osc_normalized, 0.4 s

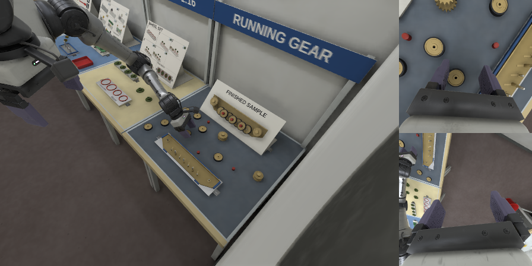R 496 37 537, 2 6 -100, 51 -86 -5, 94. L 423 466 56, 53 25 -81, 43 -90 0, 62. Base. Camera 894 21 799, -44 48 -76, 70 71 5

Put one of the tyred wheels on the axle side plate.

[0.000, 0.000, 0.000, 0.000, 0.000, 0.000, -1.00, -0.093, 0.053, 0.012, 0.000, 0.000, 0.036, -0.32, 0.000, 0.000, 0.000]
